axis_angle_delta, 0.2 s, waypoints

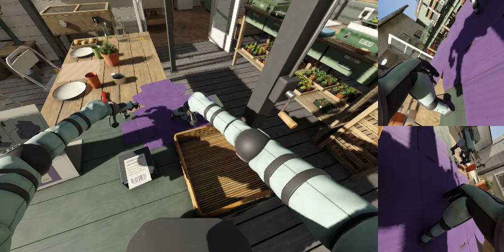R 626 43 10, 17 -6 -98, 34 94 0, 62, tips 13 -11 103, 13 90 103, 5 36 63. L 675 305 20, 35 -5 -94, -72 63 -30, 28, tips 13 -11 91, 13 -67 91, 5 -36 62. Base. Head 0 45. Camera 126 1 579, 63 0 -78, 0 -100 0

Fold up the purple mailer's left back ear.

right position: -0.1 -0.2 -1.1; rotation: -0.43 0.44 0.78 0.7; gripper: 4.7; thumb: 0.3 0.6 0.2; index: 0.5 -0.4 0.2; middle: 0.0 0.0 0.0
left position: 1.0 -1.2 -1.8; rotation: 0.40 -0.10 0.91 0.5; gripper: 2.8; thumb: 0.1 0.1 -0.1; index: 0.0 0.0 0.0; middle: 0.0 0.0 0.1
base: 0.0 0.0 0.0
head: 0.1 0.0
